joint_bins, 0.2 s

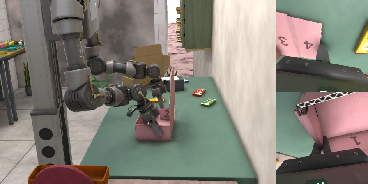R joints 4 18 -60 96 40 -69 33, 397 -148 40, 45 -8 -89, 17 98 0, 9. L joints -1 -3 5 88 -5 -75 -15, 438 250 17, 20 -5 -98, 26 97 0, 0. Torso joints 925. Base. Camera 319 -1483 654, -1 95 -30, 100 -1 -4

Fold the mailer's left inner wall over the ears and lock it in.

128 128 128 128 128 128 128 0 120 127 122 143 141 133 137 0 128 128 128 128
